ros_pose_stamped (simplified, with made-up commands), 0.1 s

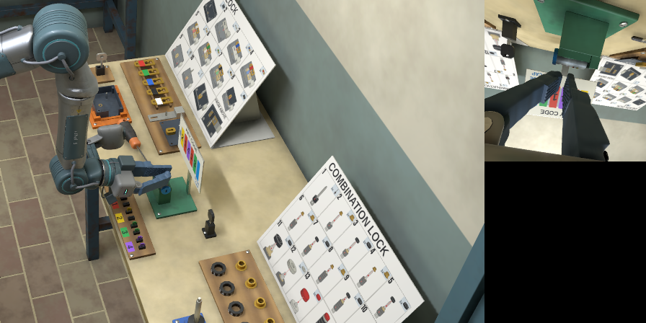R 651 10 101, 95 14 -27, -12 99 8, 8. Camera 309 -1339 1515, 27 67 -69, 96 -25 12
pose: {position: {x: 0.6513, y: 0.0098, z: 0.1005}, orientation: {x: -0.025, y: 0.796, z: 0.070, w: 0.601}}
gripper: {position: 0.0080}

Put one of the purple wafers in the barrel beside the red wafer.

pose: {position: {x: 0.6333, y: -0.0179, z: 0.1038}, orientation: {x: -0.029, y: 0.796, z: 0.065, w: 0.601}}
gripper: {position: 0.0110}
